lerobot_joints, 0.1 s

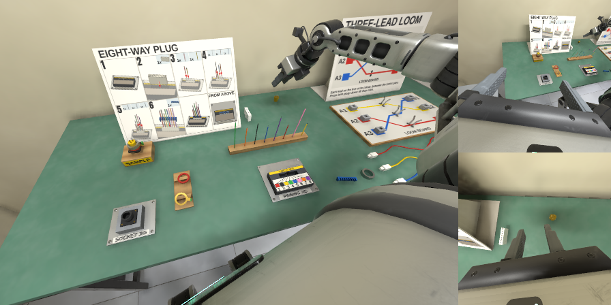R joints 88 75 -92 79 -91 52 2, 549 -497 131, 55 3 -84, 4 -100 -1, 39. L joints 140 122 -66 134 -47 94 -5, 207 334 387, 72 -47 -51, -58 -81 -8, 110. Torso joints 379. Base. Head -29 50. Camera 107 -37 447, 56 -31 -77, -48 -88 0
{"right_j1.pos": 87.5, "right_j2.pos": 74.8, "right_j3.pos": -92.0, "right_j4.pos": 79.1, "right_j5.pos": -90.8, "right_j6.pos": 52.3, "right_j7.pos": 2.5, "right_grip.pos": 36, "left_j1.pos": 140.3, "left_j2.pos": 122.0, "left_j3.pos": -66.2, "left_j4.pos": 134.4, "left_j5.pos": -46.9, "left_j6.pos": 94.2, "left_j7.pos": -4.9, "left_grip.pos": 100, "t1.pos": 379.2, "forward.pos": 0.0, "left.pos": 0.0, "turn_left.pos": 0.0, "pan.pos": -28.7, "tilt.pos": 50.5}

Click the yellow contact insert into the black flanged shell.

{"right_j1.pos": 84.0, "right_j2.pos": 70.5, "right_j3.pos": -94.7, "right_j4.pos": 68.1, "right_j5.pos": -87.9, "right_j6.pos": 46.5, "right_j7.pos": -0.5, "right_grip.pos": 36, "left_j1.pos": 140.3, "left_j2.pos": 122.0, "left_j3.pos": -66.1, "left_j4.pos": 134.4, "left_j5.pos": -46.8, "left_j6.pos": 94.2, "left_j7.pos": -4.8, "left_grip.pos": 100, "t1.pos": 379.1, "forward.pos": -0.1, "left.pos": 0.0, "turn_left.pos": 0.0, "pan.pos": -28.6, "tilt.pos": 50.4}
